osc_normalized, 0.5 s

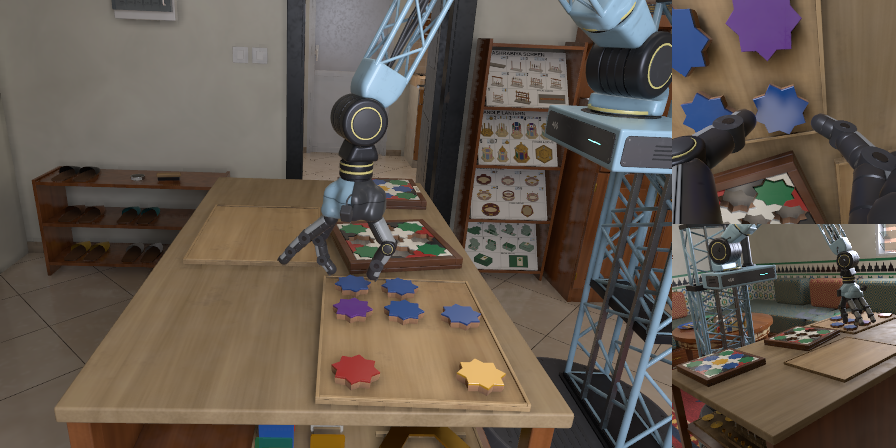R 649 284 55, -1 0 -100, 97 -22 -1, 58, tips 0 -42 176, 30 125 156, 0 40 179, -30 123 158. Base. Camera 680 1173 466, 0 -94 -34, -100 -2 4

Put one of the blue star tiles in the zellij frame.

[-0.012, 0.007, -0.094, 0.000, 0.000, 0.000, 0.50, 0.000, 0.066, 0.001, 0.000, 0.000, 0.000, 0.000, -0.071, 0.000, 0.000, 0.000, 0.000, 0.000, 0.000, 0.000]
